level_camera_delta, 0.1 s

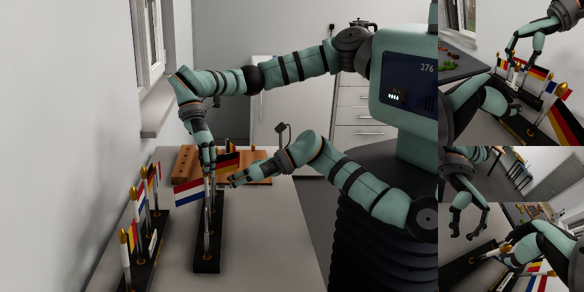R -37 385 802, 0 100 0, 33 0 -95, 26, tips 13 20 105, 20 58 105, 5 58 105. L 33 436 839, -68 53 50, 59 0 80, 13, tips 13 -27 104, 18 -52 105, 4 -52 105. Base. Camera 589, 0 38 92, 100 1 0

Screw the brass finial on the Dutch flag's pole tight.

R501499498499444500499t500500500i500500500m500500500 L500500500500500500501t500500500m500500500 B500500500
